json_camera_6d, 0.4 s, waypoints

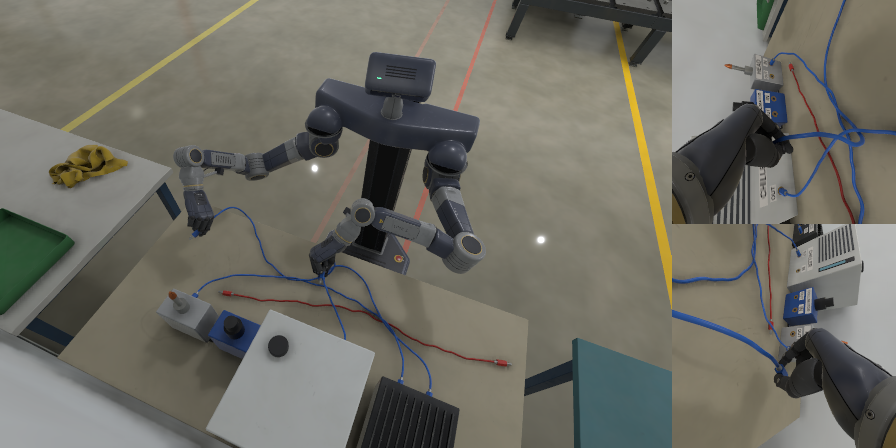R -448 22 1098, -41 78 48, 68 61 -40, 3, tips 14 34 124, 16 60 125, 7 45 62, -10 43 56, -22 42 51. L -38 156 1020, 1 91 40, 100 -5 8, 0, tips 9 -53 119, 19 -39 119, 7 -45 62, -10 -43 56, -22 -42 50. Base. Camera 1058, 4 -58 -81
{"right": {"position": [-0.448, 0.022, 1.098], "rotation": [0.607, -0.167, 0.777, 0.683, 0.608, -0.403], "gripper": 0.003, "thumb": [0.014, 0.034, 0.124], "index": [0.016, 0.060, 0.125], "middle": [0.007, 0.045, 0.062], "ring": [-0.010, 0.043, 0.056], "little": [-0.022, 0.042, 0.051]}, "left": {"position": [-0.038, 0.156, 1.020], "rotation": [-0.088, -0.401, 0.912, 0.996, -0.048, 0.075], "gripper": 0.000, "thumb": [0.009, -0.053, 0.119], "index": [0.019, -0.039, 0.119], "middle": [0.007, -0.045, 0.062], "ring": [-0.010, -0.043, 0.056], "little": [-0.022, -0.042, 0.050]}, "base": [0.000, 0.000, 0.000]}

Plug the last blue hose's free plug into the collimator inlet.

{"right": {"position": [-0.399, 0.092, 1.061], "rotation": [0.436, -0.173, 0.883, 0.824, 0.471, -0.315], "gripper": 0.000, "thumb": [0.016, 0.048, 0.120], "index": [0.017, 0.048, 0.121], "middle": [0.007, 0.045, 0.062], "ring": [-0.011, 0.043, 0.055], "little": [-0.022, 0.041, 0.052]}, "left": {"position": [-0.108, 0.178, 1.011], "rotation": [0.084, -0.280, 0.956, 0.988, 0.150, -0.043], "gripper": 0.000, "thumb": [0.018, -0.066, 0.112], "index": [0.021, -0.028, 0.112], "middle": [0.007, -0.045, 0.062], "ring": [-0.010, -0.043, 0.055], "little": [-0.021, -0.041, 0.051]}, "base": [0.000, 0.000, 0.000]}
